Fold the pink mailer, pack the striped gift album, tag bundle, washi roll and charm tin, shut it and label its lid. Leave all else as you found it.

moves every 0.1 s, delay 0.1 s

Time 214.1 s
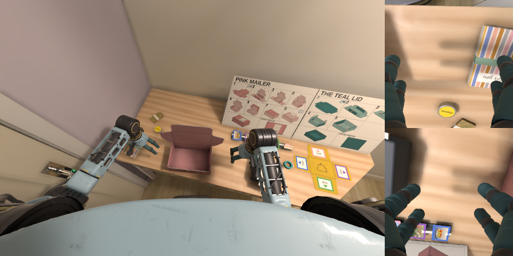C560 R555666303499600500400499506068t518458631i519543631m481542631r481459631e558619226 L428678323500600499403501524112t519566631i519433631m481433631r481566631e404612251 E500560

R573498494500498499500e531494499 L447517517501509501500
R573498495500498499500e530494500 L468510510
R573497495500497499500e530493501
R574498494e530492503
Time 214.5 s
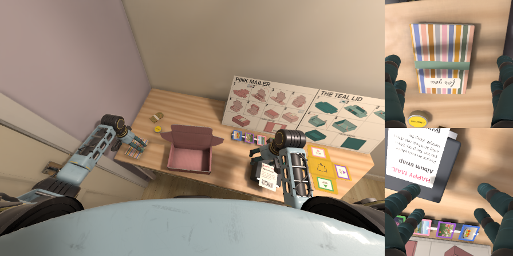C560 R577665301499600500400499504068t518458631i519543631m481542631r481459631e568618225 L409684329500600499406500534112t519566631i519433631m481434631r481566631e400609256 E500560

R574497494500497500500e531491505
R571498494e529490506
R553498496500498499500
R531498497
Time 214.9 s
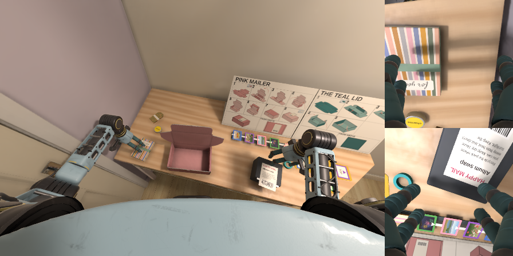C560 R600664300499600500400499501068t518458631i519543631m481542631r481459631e578615227 L408684329499600500406500535112t519566631i519433631m481434631r481566631e399608256 E500560

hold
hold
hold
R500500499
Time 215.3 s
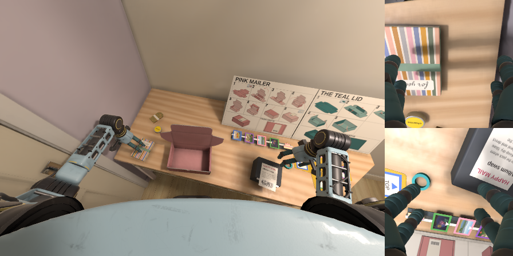C560 R607664299500600500400500500068t518458631i519543631m481542631r481459631e581614228 L408684329499600500406499535112t519566631i519433631m481434631r481566631e400608256 E500560

L502500499
L513500496
L526500492
L538500488
